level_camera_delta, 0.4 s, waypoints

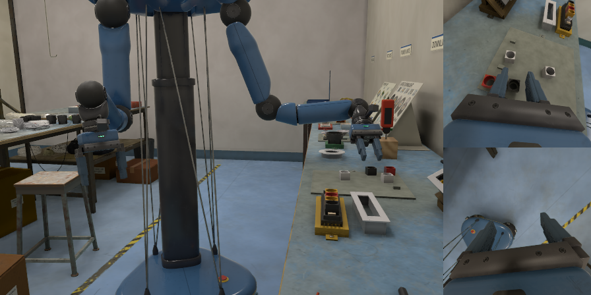R -316 262 986, 14 97 -19, -79 -1 -62, 94. L 476 266 1208, -5 60 -80, -100 0 7, 38. Base. Camera 330, 0 19 98, 100 2 0

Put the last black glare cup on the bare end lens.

R500500500 L501535500500499500500 B500500500
